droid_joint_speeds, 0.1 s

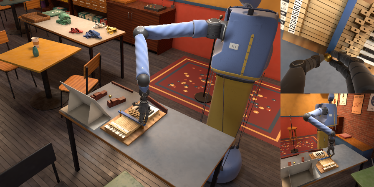R joints 85 63 -112 97 -64 -5 -64, 688 -523 95, 0 0 -100, -99 -12 0, 15, tips 0 -20 177, 15 19 178, -15 17 177. Torso joints 858. Base. Camera 1999 87 1293, -75 -37 -55, -45 89 2

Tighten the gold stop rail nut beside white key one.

[-0.17, 0.04, 0.27, -0.02, -0.12, -0.05, 1.76, 1.00, 0.000, 0.000, 0.000, 0.000, 0.000, 0.000, 0.000, 0.000, 0.000, -0.007, 0.000, 0.000, 0.00]
